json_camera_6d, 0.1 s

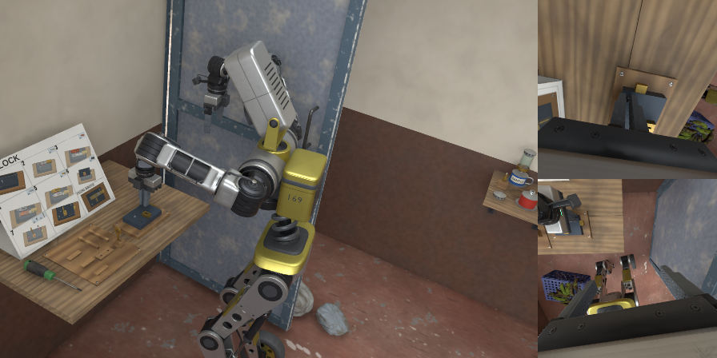R -195 -198 1876, -14 84 53, 28 -48 83, 110. L -445 81 1903, -15 84 53, 86 37 -34, 8. Base. Camera 2005, 14 -84 -53
{"right": {"position": [-0.195, -0.198, 1.876], "rotation": [-0.950, -0.265, 0.163, 0.276, -0.479, 0.834], "gripper": 0.110}, "left": {"position": [-0.445, 0.081, 1.903], "rotation": [0.484, -0.406, 0.776, 0.863, 0.369, -0.345], "gripper": 0.008}, "base": [0.000, 0.000, 0.000]}

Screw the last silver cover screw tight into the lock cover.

{"right": {"position": [-0.194, -0.199, 1.876], "rotation": [-0.950, -0.265, 0.163, 0.276, -0.479, 0.833], "gripper": 0.110}, "left": {"position": [-0.445, 0.081, 1.903], "rotation": [0.825, -0.194, 0.531, 0.546, 0.515, -0.661], "gripper": 0.000}, "base": [0.000, 0.000, 0.000]}
